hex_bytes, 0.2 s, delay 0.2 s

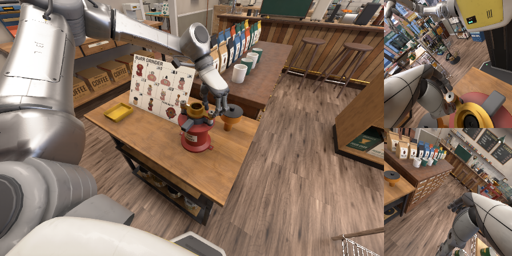R 500 103 76, 0 100 0, 42 0 91, 104, tips 9 -10 133, 25 112 135, 7 113 135, -11 113 131. L 72 326 413, 0 100 1, -69 -1 73, 30, tips 15 -28 134, 26 -73 135, 7 -75 135, -11 -44 65. Base. Head 25 45. Camera 547, 0 71 70, 100 0 0

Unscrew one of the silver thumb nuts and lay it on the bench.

7FC7FE8018008008000008008008008008008008008008008008008007FB7FC7FD80E7F6D97B8180080080080080080080080080080080480C800800800800800
